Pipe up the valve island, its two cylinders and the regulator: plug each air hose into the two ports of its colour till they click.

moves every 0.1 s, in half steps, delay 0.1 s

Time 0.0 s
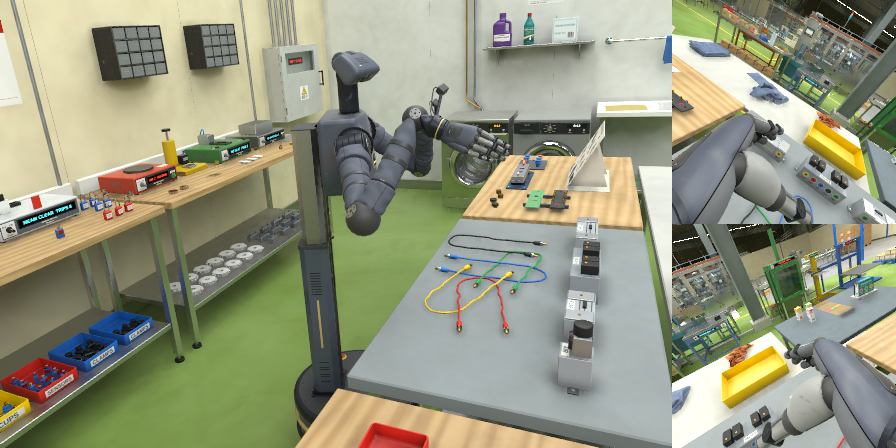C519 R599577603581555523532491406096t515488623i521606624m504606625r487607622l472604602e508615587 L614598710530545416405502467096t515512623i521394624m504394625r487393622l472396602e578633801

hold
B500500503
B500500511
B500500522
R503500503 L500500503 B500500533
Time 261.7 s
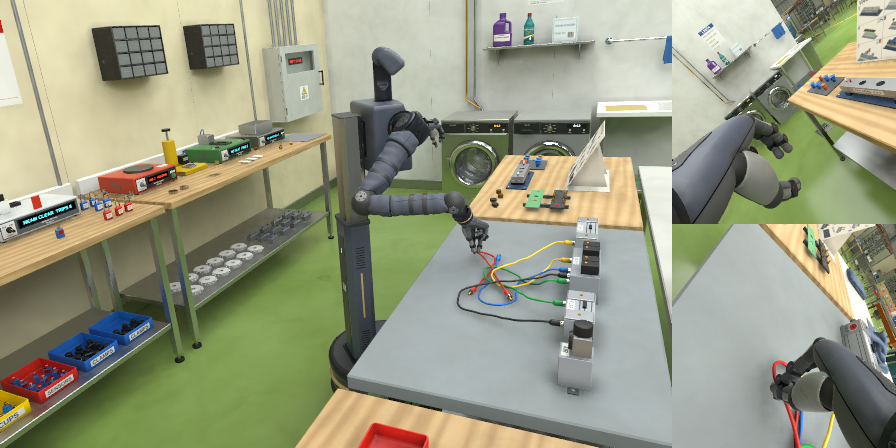C519 R609684686512598487568502573000t514543625i523546624m507553627r490542556l478542551e515638696 L620633917527594523435535432033t515477624i523429625m506430626r490460566l479461559e525642903

R546502561504498496500e532526503 L500500500
R545502557504500496500e531528507
R543502555504500496500e531524504
R539500551506500497500e529514492
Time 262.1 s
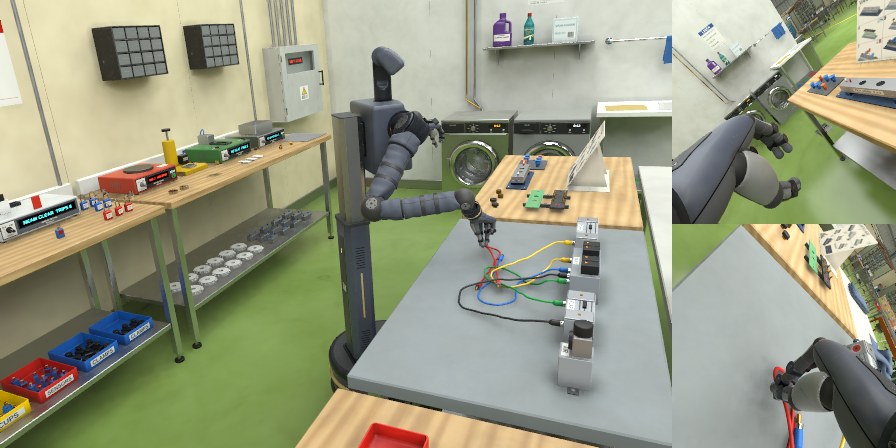C519 R619685699514598490564498576000t514543625i523546624m507553627r490542556l478542551e522644695 L620633917527594522436535432033t515477624i523429625m506430626r490460566l479461559e525642903

R535500547506500497500e529512492
R533502541
R527502535503500497500
R516500520
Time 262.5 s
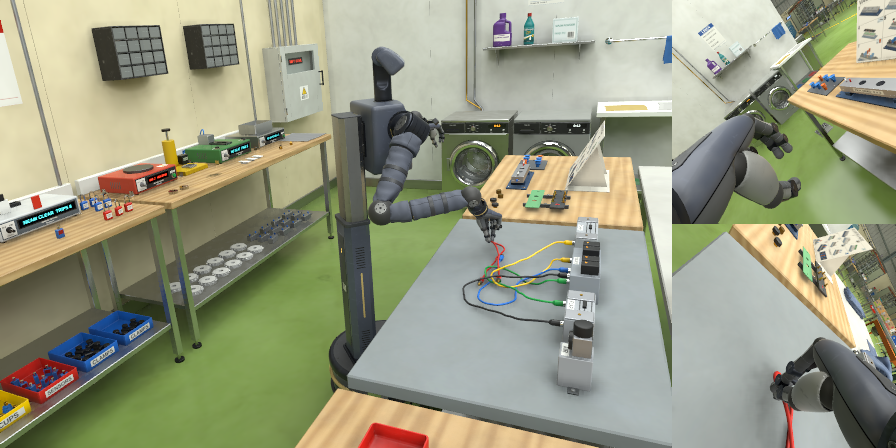C519 R627685709516598493564495576000t514543625i523546624m507553627r490542556l478542551e529647694 L620633917527594522435535432033t515477624i523429625m506430626r490460566l479461559e525642903

hold
R500500500
hold
hold
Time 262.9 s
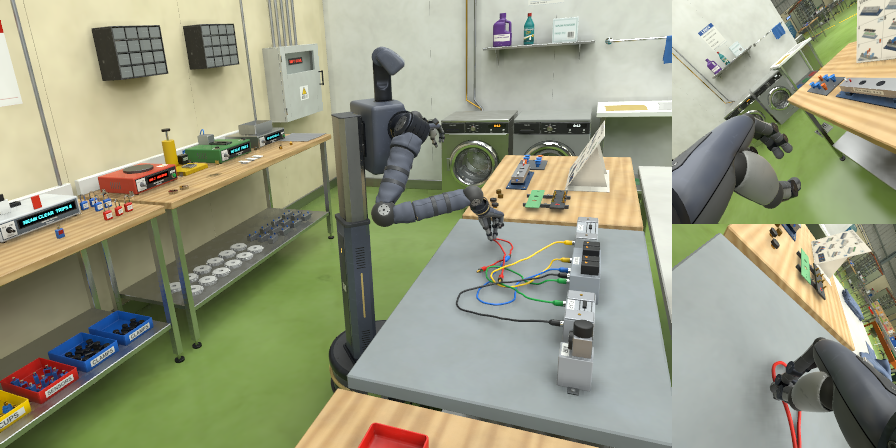C519 R630685712517598494564494576000t514543625i523546624m507553627r490542556l478542551e531648695 L620633918527594522436535432033t515477624i523429625m506430626r490460566l479461559e525642903

hold
hold
hold
hold
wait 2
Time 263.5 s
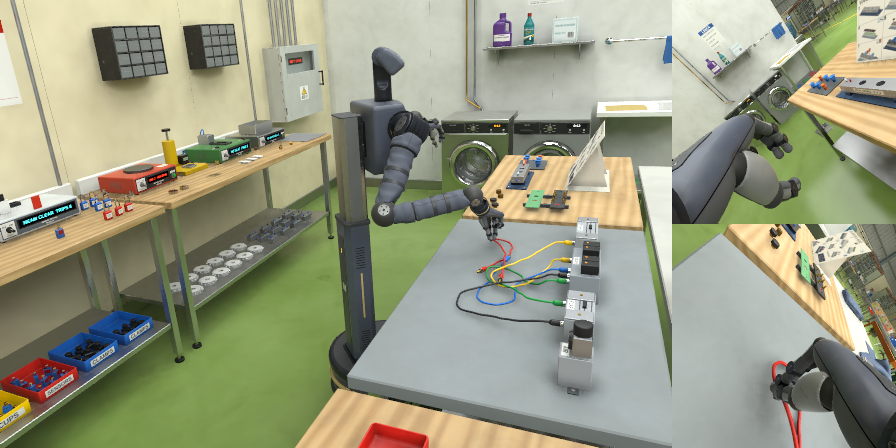C519 R630685712517598494564494576000t514543625i523546624m507553627r490542556l478542551e531648695 L620633917527594522436535432033t515477624i523429625m506430626r490460566l479461559e525642903

R509500516
R519502535500498500500
R532502555501498501500
R542502568503498503500
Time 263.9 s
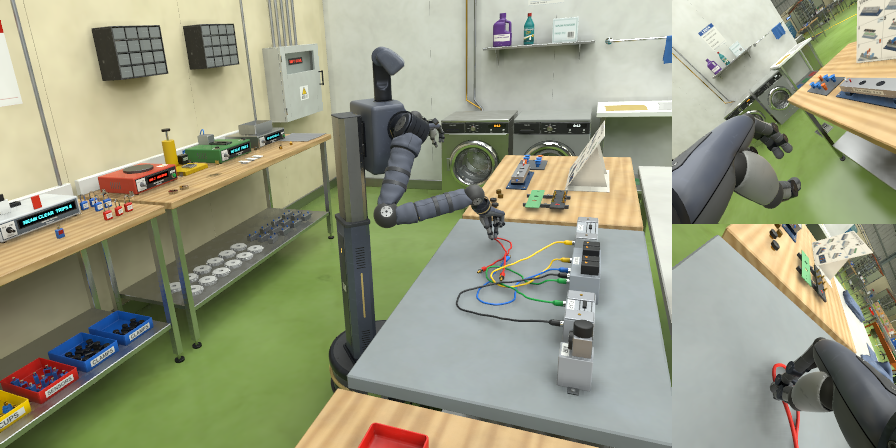C519 R632685717517598494564494577000t514542625i523546624m507553627r490542556l478542551e533650696 L620633917527594522436535432033t515477624i523429625m506430626r490460566l479461559e525642903

R546504575503496503500e559534525
R540506578503496503500
R527504582504496502500
R515504584504496502500
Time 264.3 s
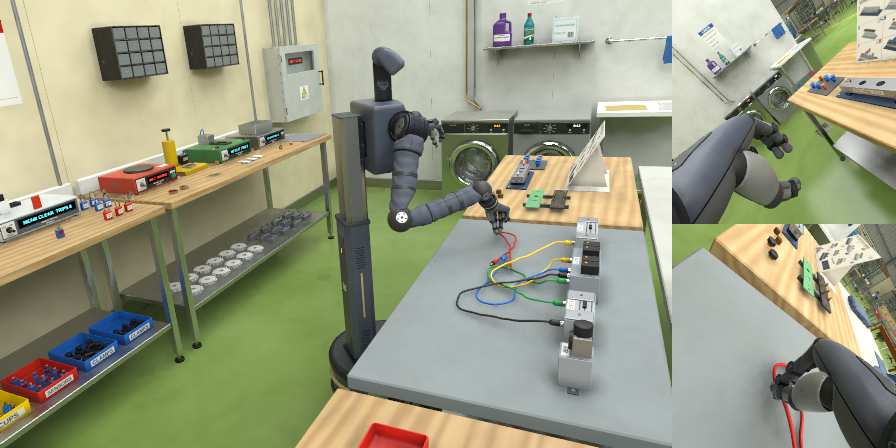C519 R641686733514599496562494578000t514543625i523546624m507553627r490542556l478542551e545656700 L620633917527594523435535432033t515477624i523429625m506430626r490460566l479461559e525642903

R508506585504496502500
R504508586506494503500e521522546
R508512585506494503500e525522550
R516514581506494503500e531518545
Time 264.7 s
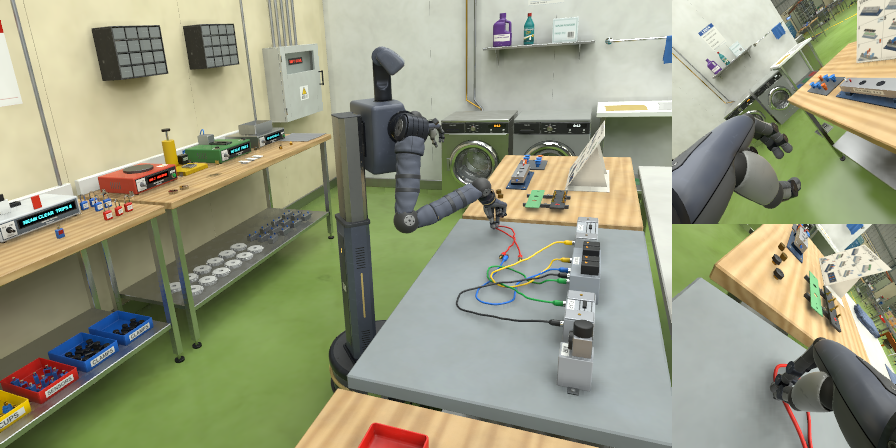C519 R643688752512599500559492580000t514543625i523546624m507553627r490542556l478542551e551661709 L620633917527594523436535432033t515477624i523429625m506430626r490460566l479461559e525642903

R518512563506496503500
R515510543e525506512
R508506523503498500500e516502499
Re506500495
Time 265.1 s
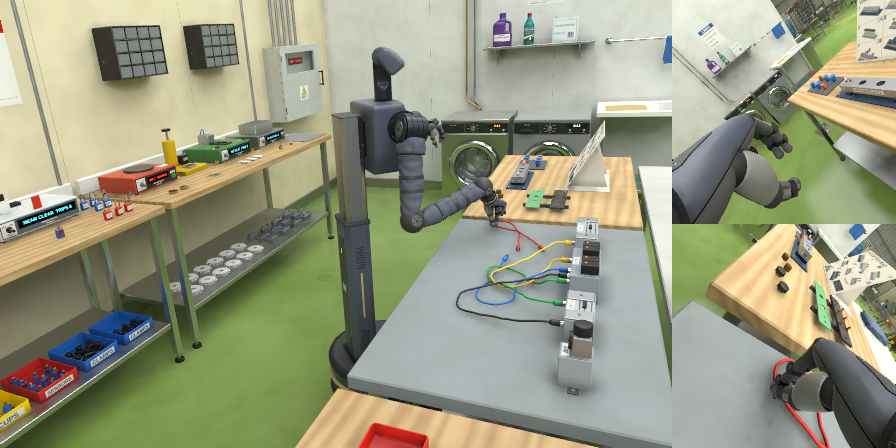C519 R647690765511599503558491581000t514543625i523546624m507553627r490542556l478542551e558664716 L620633918527594522435535432033t515477624i523429625m506430626r490460566l479461559e525642903

hold
hold
hold
hold
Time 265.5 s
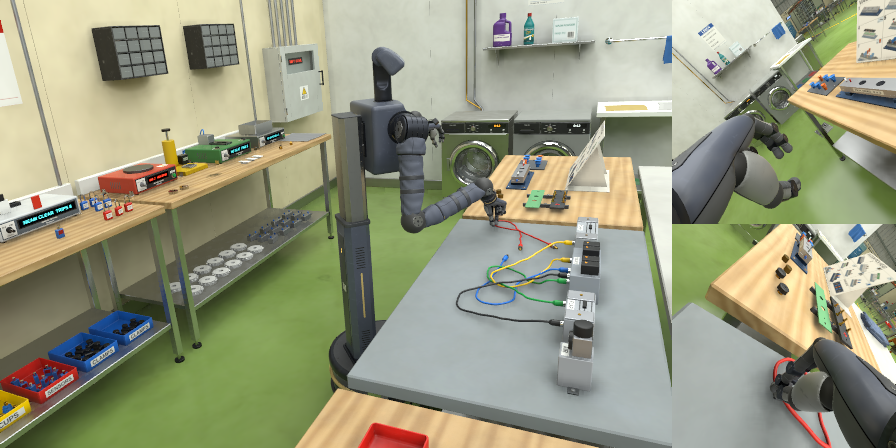C519 R647690765511599504557491581000t514543625i523546624m507553627r490542556l478542551e558664715 L620633918527594522435535432033t515477624i523429625m506430626r490460566l479461559e525642903

hold
R499502499
hold
hold
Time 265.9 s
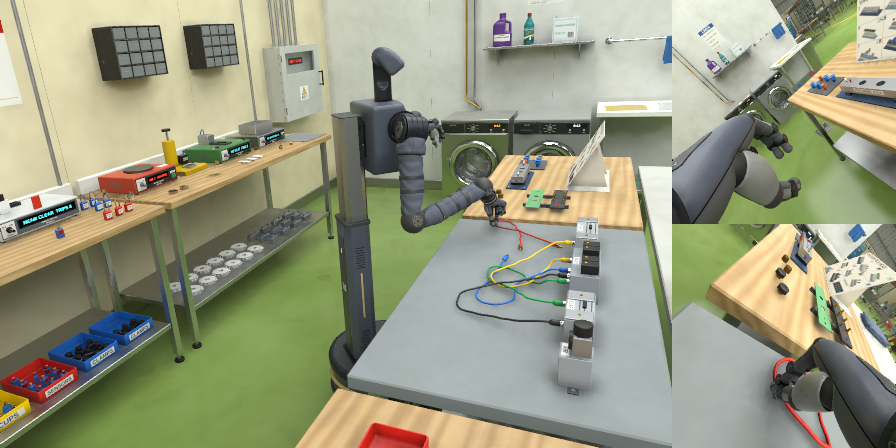C519 R646690765511599504557490581000t514543625i523546624m507553627r490542556l478542551e558664715 L620633918527594522436535432033t515477624i523429625m506430626r490460566l479461559e525642903

hold
hold
hold
R500502497t503525489i498494497m498487492r500500501l500500501
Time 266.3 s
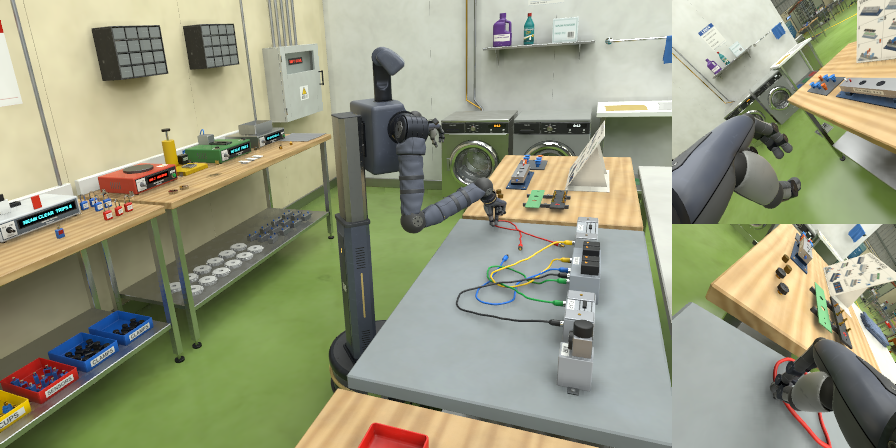C519 R646690765511599504557491581000t514543625i523546624m507553627r490542556l478542551e558664715 L620633918527594522436535432033t515477624i523429625m506430626r490460566l479461559e525642903

R500504497499500501500t502503497i501511502m500504497r500499504l500500503
R500502497t502479500i503527503m501521499r501497505l501498507
R500498500501500499500t502470500i502528501m502525499r500499505
R500494497509500495500t501466500i501523499m501522500
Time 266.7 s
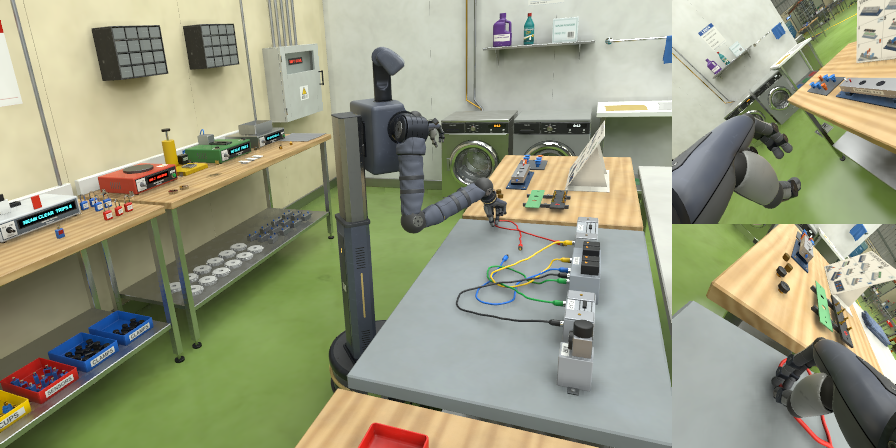C519 R646690765511599503557491581012t515537624i525562627m506565625r490540561l479540556e558664715 L620633917527594522435535432033t515477624i523429625m506430626r490460566l479461559e525642903

R497496497515500489500t500473498i499512499m500510500r500500502l500499502
R499494496517500486500t501481498m500502500r500500502
R499492496519502488500i499502500r500500502l500500501
R499486496516500491500r500500502
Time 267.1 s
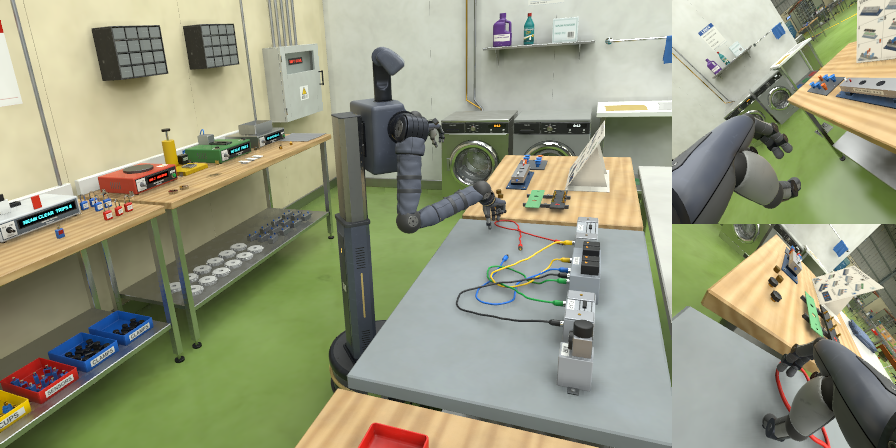C519 R646689764518597513556479580059t516505623i524579626m506580625r490540564l478539559e554663713 L620633918527594522436535432033t515477624i523429625m506430626r490460566l479461559e525642903

R499478499510500493500t500499500r500500502
R500466500503500497500t499508502
R500456503494500503500t499511502
R503444503488500508500t500510501e542504504
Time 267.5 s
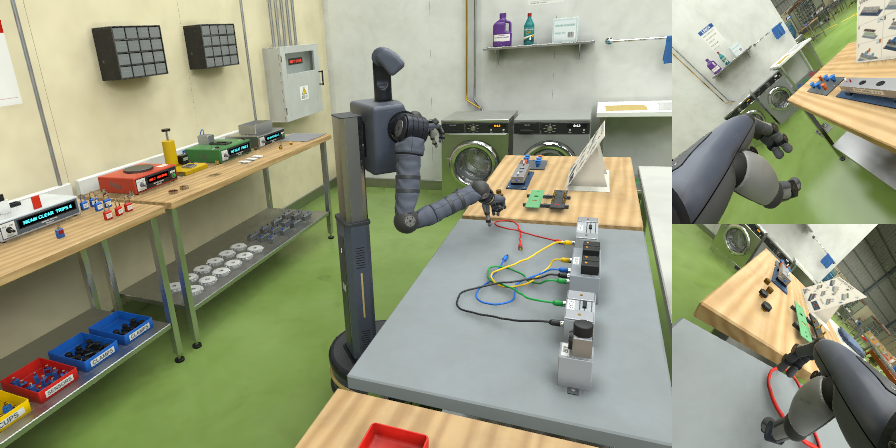C519 R646683764521596519556473578058t515506624i524579625m506580625r490540566l479539559e552662711 L620633917527594522435535432033t515477624i523429625m506430626r490460566l479461559e525642903

R503440503485500511500e556504505
R501460501488500508500e542502501
hold
R500498500
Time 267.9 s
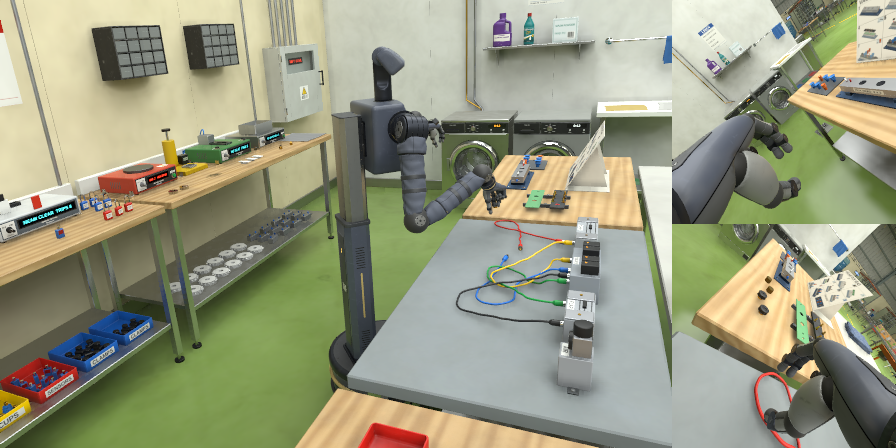C519 R646674765516598510557483580050t515514624i524579625m506580625r490540566l479539559e561663712 L620633918527594522435535432033t515477624i523429625m506430626r490460566l479461559e525642903

hold
hold
hold
hold
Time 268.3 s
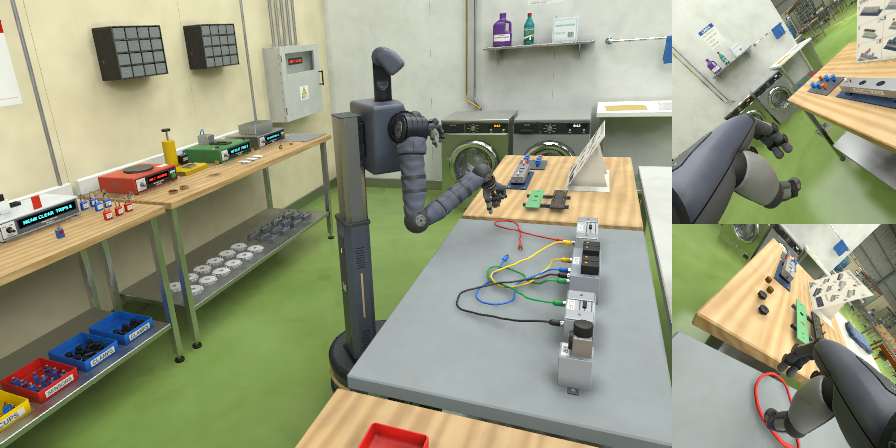C519 R646673765516598510557483580050t515514624i524579625m506580625r490540566l479539559e561663712 L620633917527594522436535432033t515477624i523429625m506430626r490460566l479461559e525642903

hold
R500500500
hold
hold
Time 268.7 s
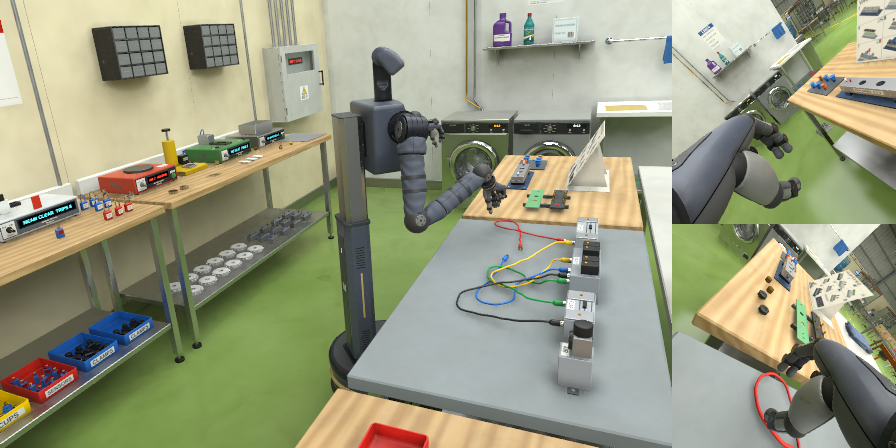C519 R646673765516598510557483580050t515514624i524579625m506580625r490540566l479539559e561663712 L620633917527594522436535432033t515477624i523429625m506430626r490460566l479461559e525642903

hold
hold
hold
hold
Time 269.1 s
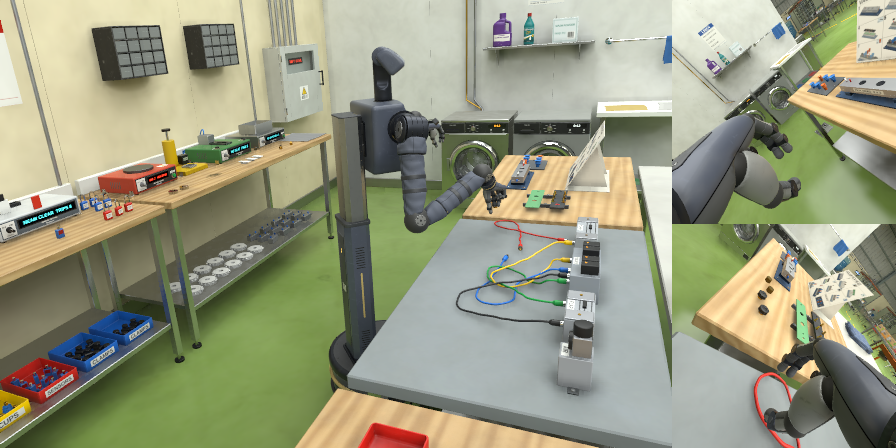C519 R646673765516598510557483580050t515514624i524579625m506580625r490540566l479539559e561663712 L620633918527594522435535432033t515477624i523429625m506430626r490460566l479461559e525642903

hold
hold
hold
hold
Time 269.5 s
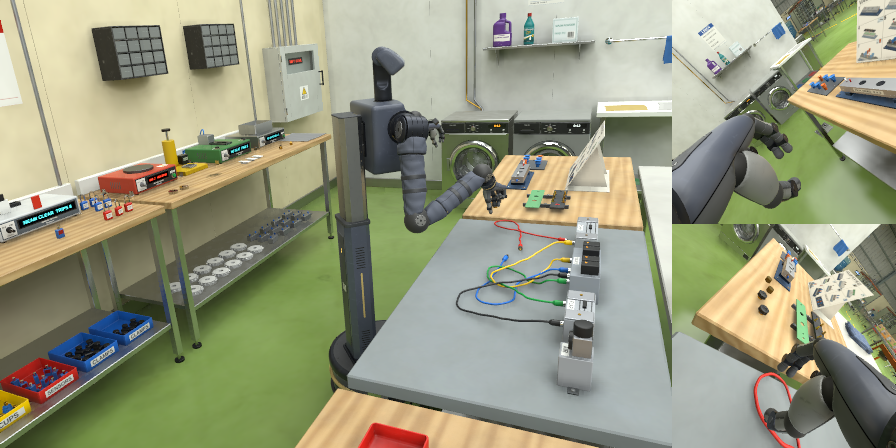C519 R646673765516598510557483580050t515514624i524579625m506580625r490540566l479539559e561663712 L620633918527594522435535432033t515477624i523429625m506430626r490460566l479461559e525642903

hold
hold
hold
hold
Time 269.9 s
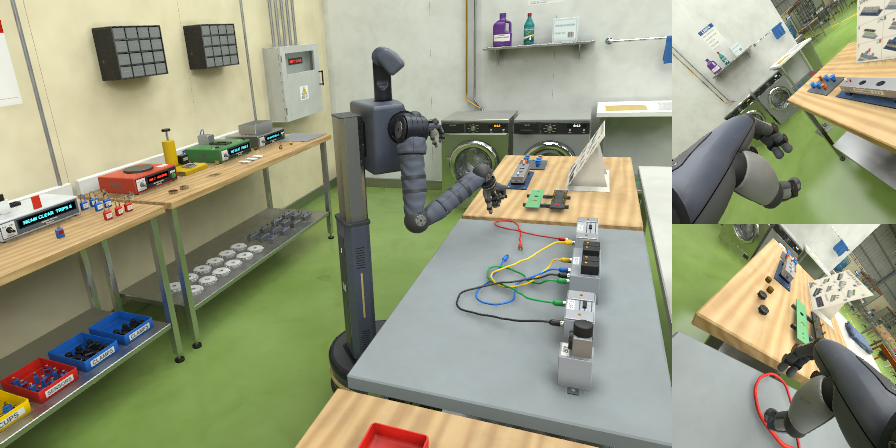C519 R646673765516598510557483580050t515514624i524579625m506580625r490540566l479539559e561663712 L620633918527594522435535432033t515477624i523429625m506430626r490460566l479461559e525642903

hold
hold
hold
hold
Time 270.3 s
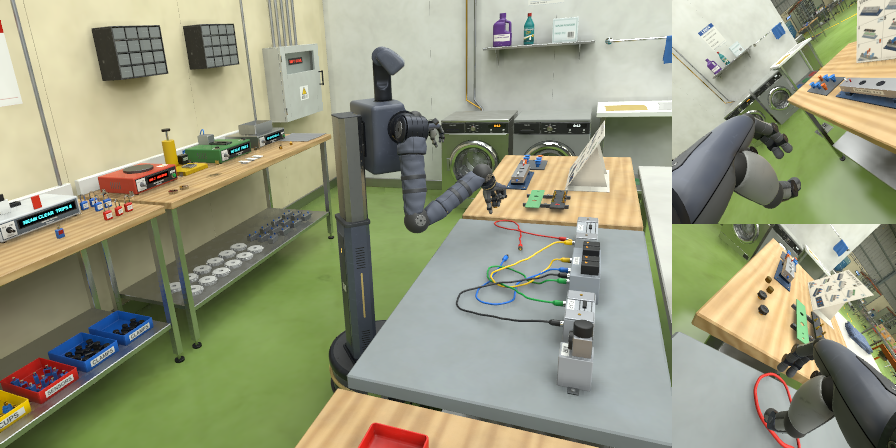C519 R646673765516598510557483580050t515514624i524579625m506580625r490540566l479539559e561663712 L620633918527594522435535432033t515477624i523429625m506430626r490460566l479461559e525642903

hold
hold
hold
hold
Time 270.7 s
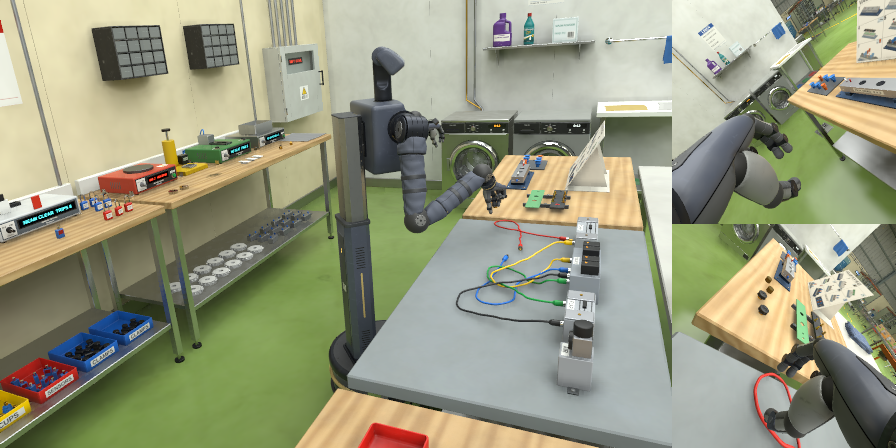C519 R646673765516598510557483580050t515514624i524579625m506580625r490540566l479539559e561663712 L620633918527594522435535432033t515477624i523429625m506430626r490460566l479461559e525642903

hold
hold
hold
hold
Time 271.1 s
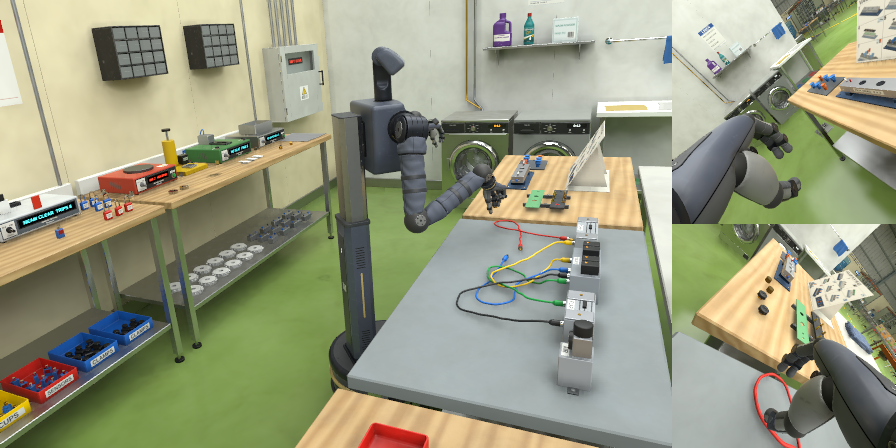C519 R646673765516598510557483580050t515514624i524579625m506580625r490540566l479539559e561663712 L620633918527594522435535432033t515477624i523429625m506430626r490460566l479461559e525642903

hold
R503496500i500499500m500499500
R514484503t500504500i500495500m500495500
R529470511500504500500
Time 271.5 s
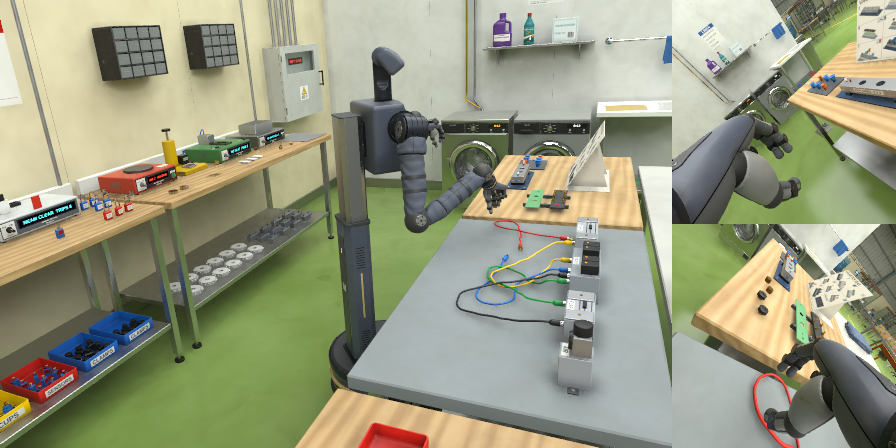C519 R647673765516598510557483580049t515514624i524579625m506579625r490540566l479539559e562663712 L620633917527594522436535432033t515477624i523429625m506430626r490460566l479461559e525642903

R552458523503518500500t500504500i500495500m500495500
R569452536508534500500t499504500i500495500m500495500
R572452548511548500500e567504558
R565452555513556502500t500504500e566496542
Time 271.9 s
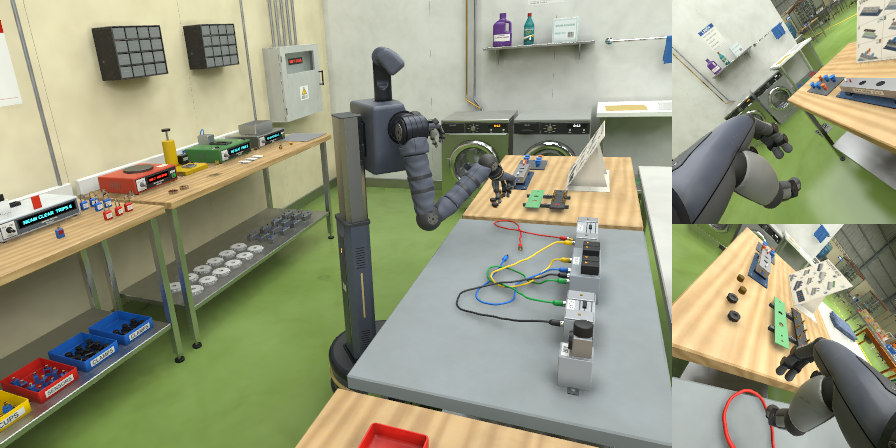C519 R659664770517598511570480568038t515519624i524572625m506572625r490540566l479539559e573664719 L620633917527594523436535432033t515477624i523429625m506430626r490460566l479461559e525642903

R548454557513560502500t500503500e560490535
R531458556514562500500i500498500m500498500e550490536
R511462550516562499500t501511498i499493499m500493498r500500498l500500498e540492537
R494464544517562501500t500503500i500498500m500498500r500499500l501500500e537490534
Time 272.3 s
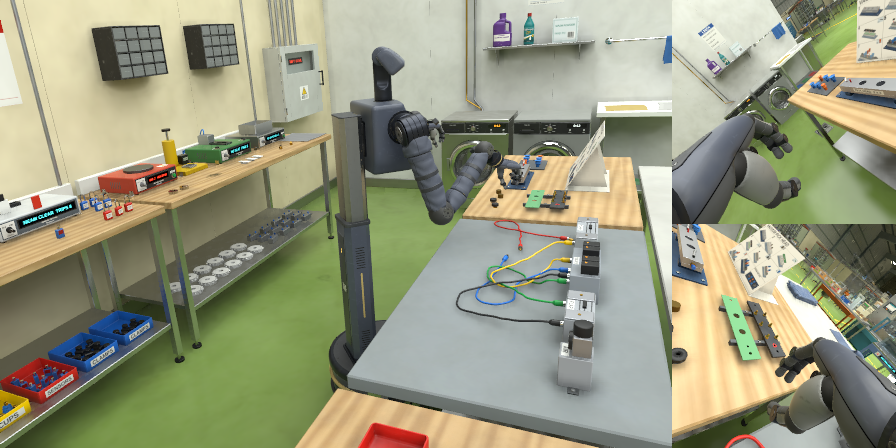C519 R669654783521597512593476529032t515523624i524570625m506570625r490540566l478539559e586663728 L620633917527594523436535432033t515477624i523429625m506430626r490460566l479461559e525642903

R483466532517560503500t500499500i500502500m500502500r500500501e537488531
R477468519517560503500t499495501m500504501l500500501e536486530
R474472510518562502500l500500501e520492547
R474476505518560502500e502498564
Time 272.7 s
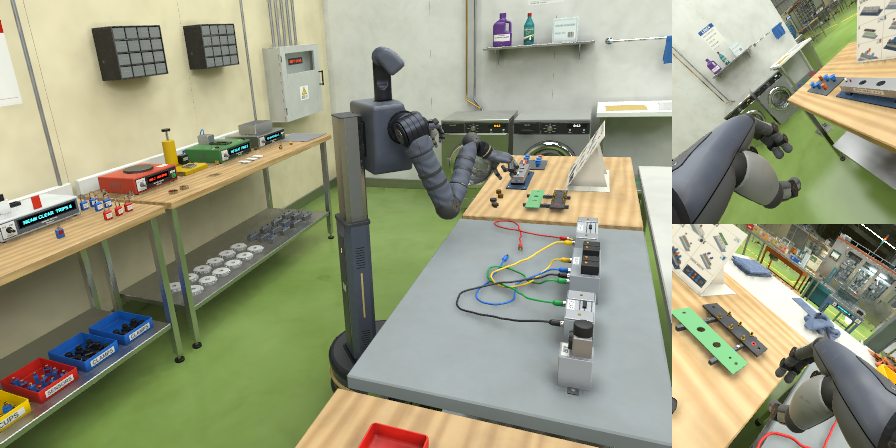C519 R665647789526596514596477482031t515524624i524570625m506570625r490540566l479539559e594660735 L620633918527594523436535432033t515477624i523429625m506430626r490460566l479461559e525642903

R481482504514548503500
R490490501511534503500
R497496500506518503500
hold
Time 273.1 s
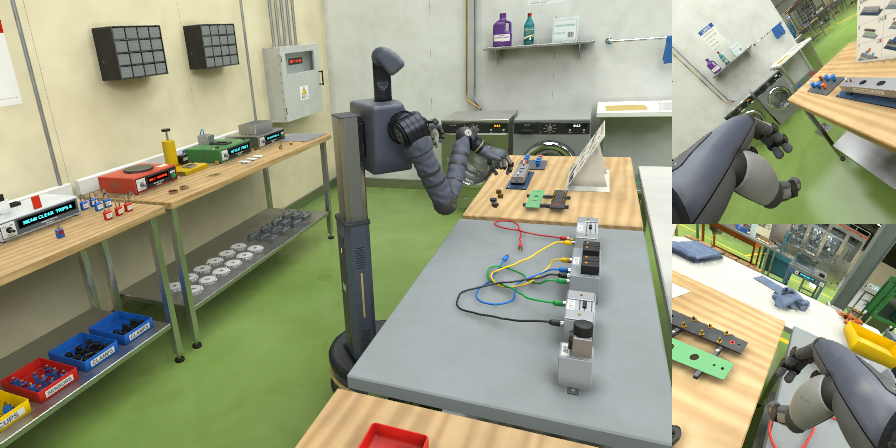C519 R661644790529595515585482451032t515523624i524570625m506570625r490540566l479539560e594660747 L620633918527594522436535432033t515477624i523429625m506430626r490460566l479461559e525642903

hold
hold
B500500501
B500500506
B500500516
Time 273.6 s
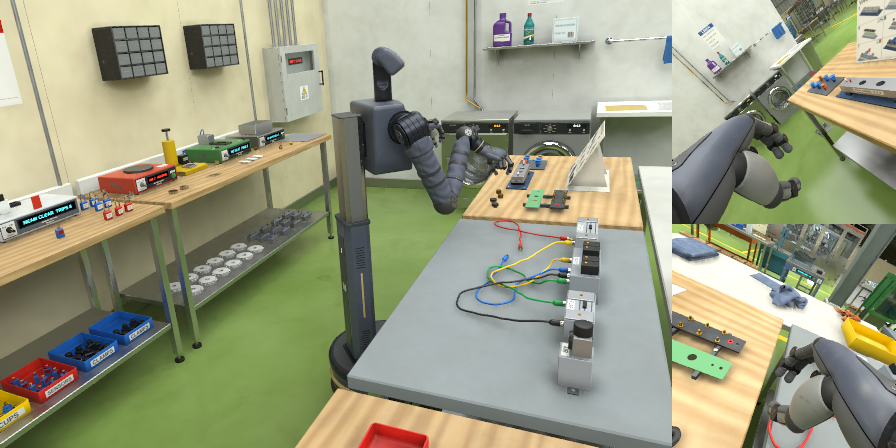C519 R662644790528595515585482450032t515523624i524570625m506570625r490540566l479539560e594660748 L620633918527594522436535432033t515477624i523429625m506430626r490460566l479461559e525642903

B500500528
B500500539
R497500503 L497500503 B500500548
L496500501 B500500557
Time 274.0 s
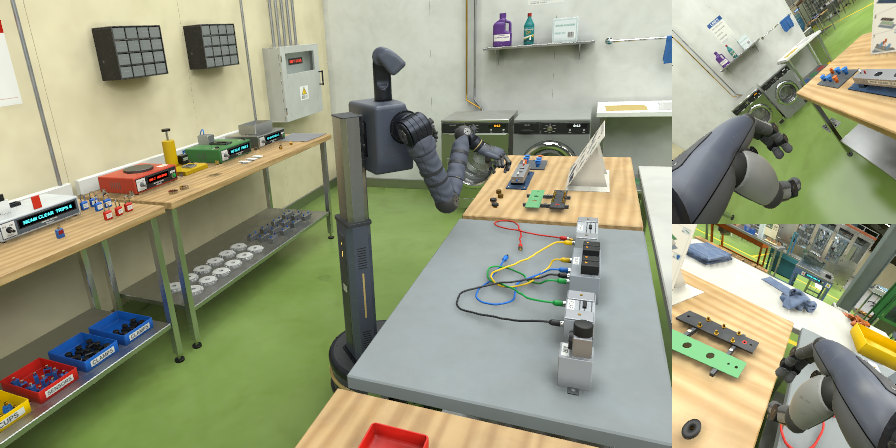C519 R661644799527595517588483457032t515523624i524570625m506570625r490540566l479539560e597660753 L610633924525594525441535427033t515477624i523429625m506430626r490460566l479461559e516642902

R499498501 L497500500 B500500564
R499498501 B500500571
L499500501 B500500575
B500500578
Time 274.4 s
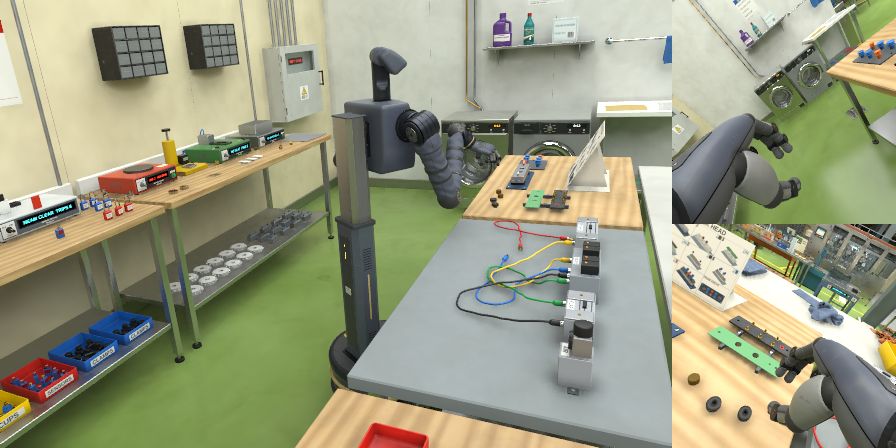C519 R656644824523595522595483474032t515523624i524570625m506570625r490540566l479539560e602660766 L582633936520594529455535418033t515477624i523429625m506430626r490460566l479461559e494642897

B500500579
R500500500 B500500579
B500500576
B500500572
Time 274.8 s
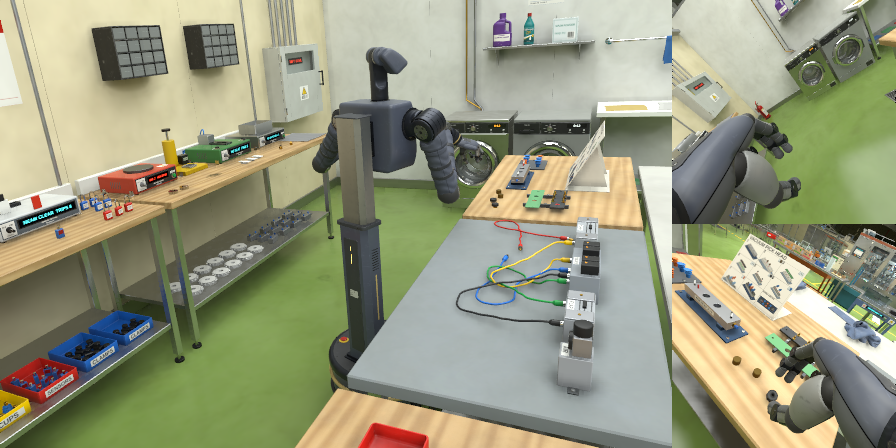C519 R643644853518595526598482497032t515523624i524570625m506570625r490540566l479539560e605660784 L545633945513594533476535409033t515477624i523429625m506430626r490460566l479461559e468642886

B500500567
B500500561
B500500553
R501500499 B500500543
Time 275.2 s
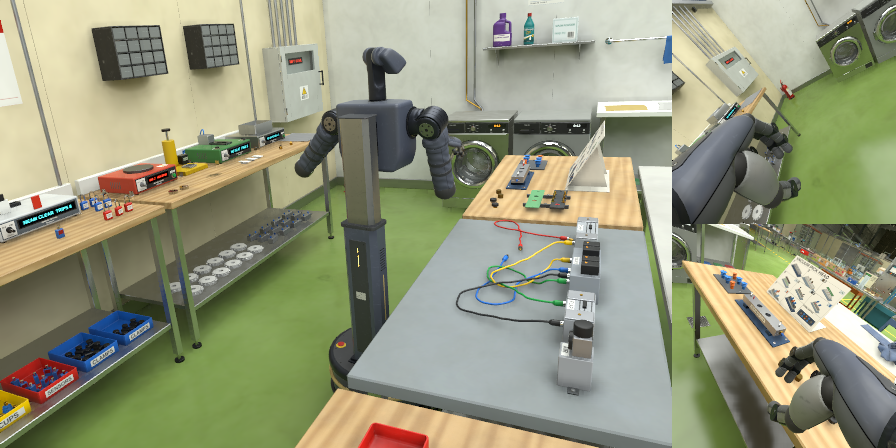C519 R627644874512595530597482517032t515523624i524570625m506570625r490540566l479539560e603659799 L512633944506594535495535406033t515477624i523429625m506430626r490460566l479461559e449642871

R503500497 B500500532
L504500499 B500500521
B500500511
R503500497 L506498500 B498500503
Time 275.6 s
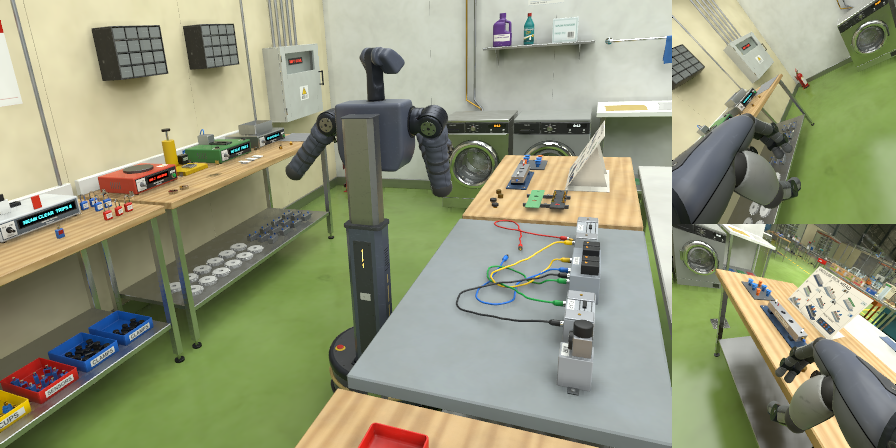C519 R617644884509595531595482527032t515523624i524570625m506570625r490540566l479539560e602660806 L495634941503594535505535406033t515477624i523429625m506430626r490460566l479461559e441642862

B492500499
B484500499
B476500499
B469500500
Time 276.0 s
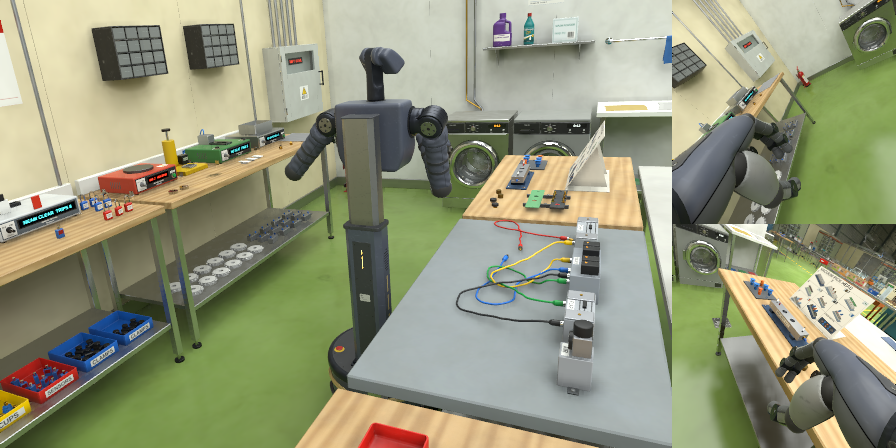C519 R616644882508595530594483528032t515523624i524570625m506570625r490540566l479539560e600660804 L494634939502594535505535406033t515477624i523429625m506430626r490460566l479461559e439642859

B462500500
B455500500
B449500499
B444500499
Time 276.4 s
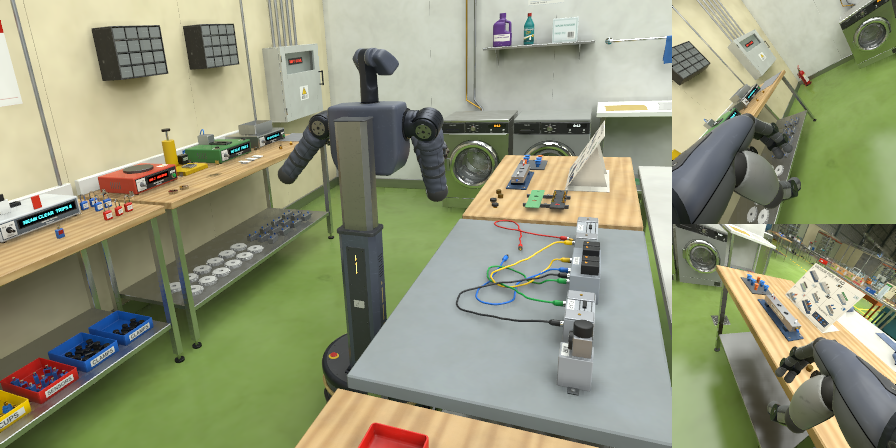C519 R608644867508595531594483528032t515523624i524570625m506570625r490540566l479539560e593660789 L487634924502594535505535406033t515477624i523429625m506430626r490460566l479461559e432642845

B440500500
B436500500
L499500499 B433500500
B430500500
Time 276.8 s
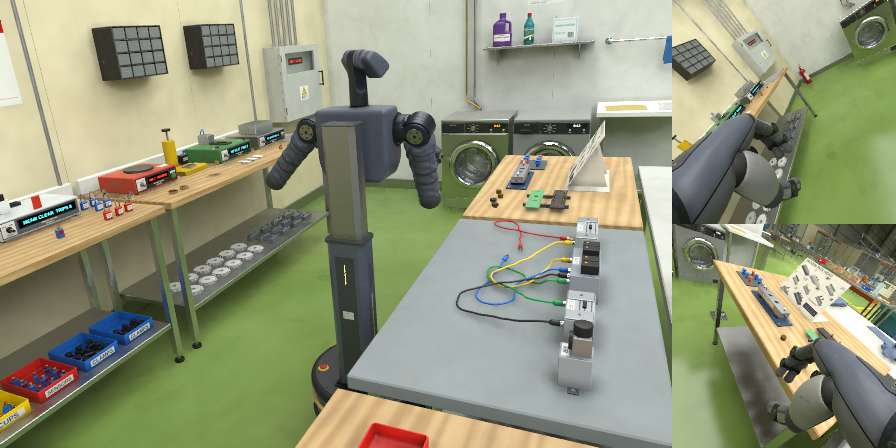C519 R597644844509595531594483528032t515523624i524570625m506570625r490540566l479539560e581660766 L475633901502594535505535406033t515477624i523429625m506430626r490460566l479461559e420642822

B429500500
B428500500
R500500500 B429500500
B430500500
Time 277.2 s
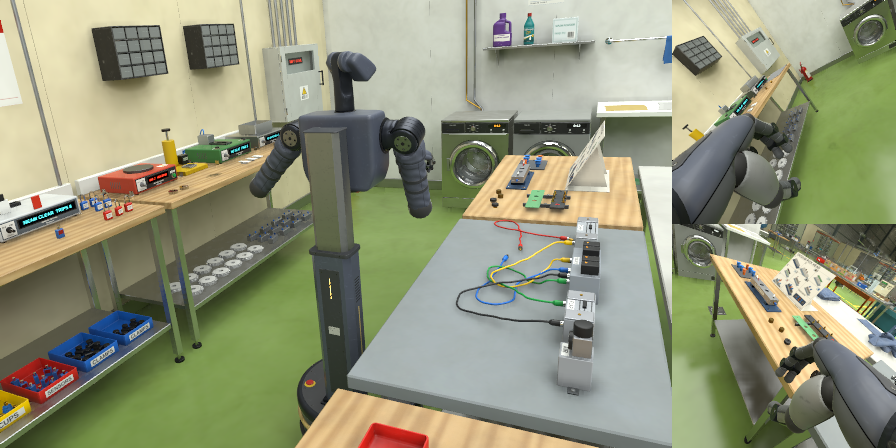C519 R582644816509595531594482528032t515523624i524570625m506570625r490540566l479539560e567660739 L461633874502594535505535407033t515477624i523429625m506430626r490460566l479461559e406642794

B431500500
B434500500
B438500500
B442500500
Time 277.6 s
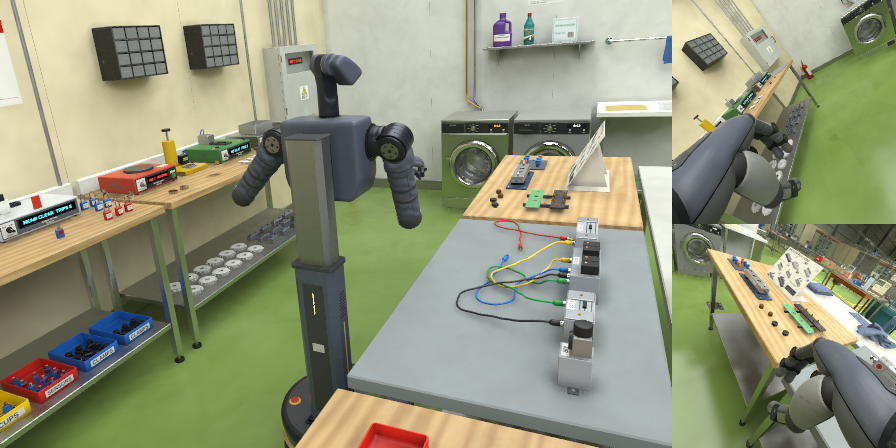C519 R569644790509595531594482528032t515523624i524570625m506570625r490540566l479539560e553660712 L447633847502594535505535407033t515477624i523429625m506430626r490460566l479461559e392642768

B447500500
B453500500
B459500500
B465500500
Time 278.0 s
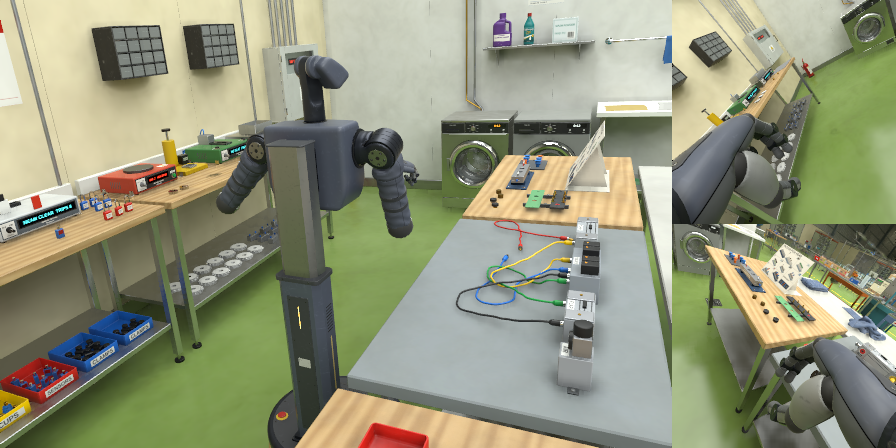C519 R558643769509595531594482528032t515523624i524570625m506570625r490540566l479539560e543660692 L436633826502593535505535407033t515477624i523429625m506430626r490460566l479461559e382642747

B472500500
B480500500
B488500500
hold
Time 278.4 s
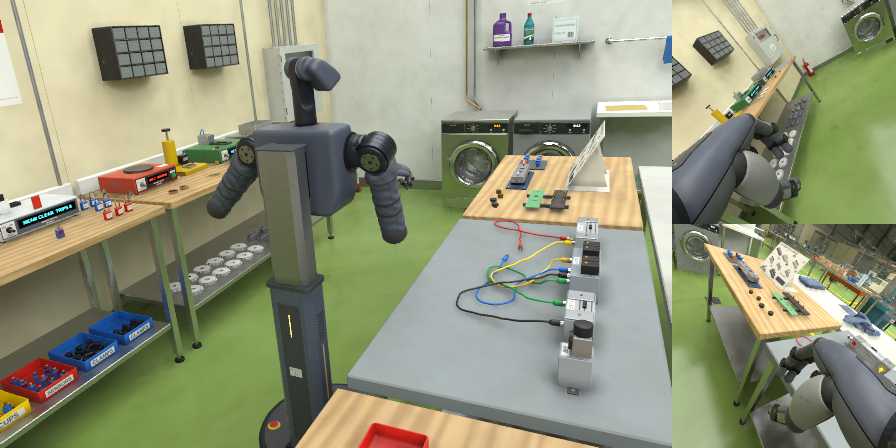C519 R552643757509595531594482528032t515523624i524570625m506570625r490540566l479539560e537660680 L430633814502593536505535407033t515477624i523429625m506430626r490460566l479461559e376642736

B499500495
B500500485
B500500473
R502498496 L503498497 B500500462
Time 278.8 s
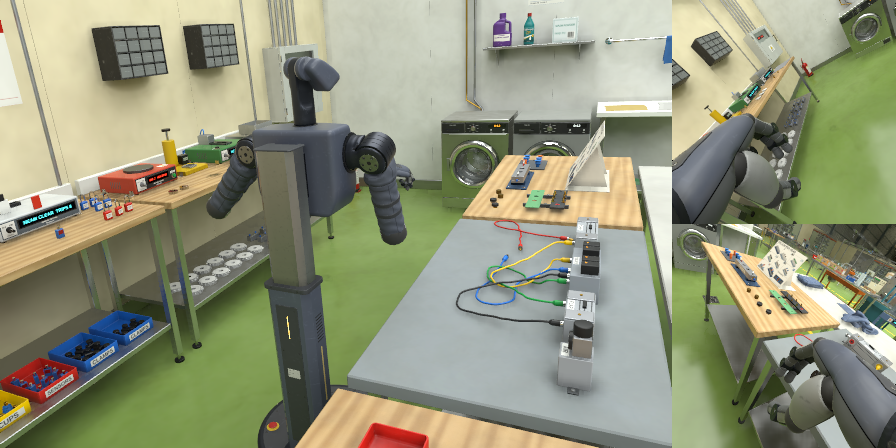C519 R553644756509595530595482526032t515523624i524570625m506570625r490540566l479539560e536660678 L433634815503594535504535406033t515477624i523429625m506430626r490460566l479461559e377642736

B500500453
R504500499 B500500444
L503500500 B500500437
R501500499 B500500431
